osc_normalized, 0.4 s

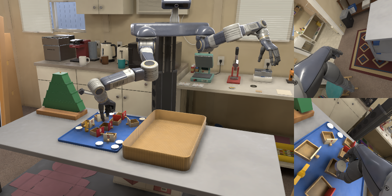R 302 -524 72, 0 0 -100, -82 58 0, 21, tips 15 22 124, 15 71 125, 6 45 66, -10 41 59, -22 41 54. L 366 472 336, 0 0 -100, -100 0 0, 96, tips 15 12 123, 21 -106 124, 4 -106 125, -13 -107 122, -28 -104 102. Base. Camera 1631 -737 629, -90 31 -32, 32 95 0

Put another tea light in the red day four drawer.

[-0.006, -0.001, -0.069, 0.000, 0.000, 0.000, 0.88, 0.000, 0.000, 0.000, 0.000, 0.000, 0.000, 0.000, 0.000, 0.000, 0.000, 0.000, 0.000, 0.000, 0.000, 0.000, 0.000, 0.002, -0.001, 0.000, 0.000, 0.000, -1.00, 0.000, 0.000, 0.000, 0.000, 0.000, 0.000, 0.000, 0.000, 0.000, 0.000, 0.000, 0.000, 0.000, 0.000, 0.000, 0.000, 0.000, 0.000]
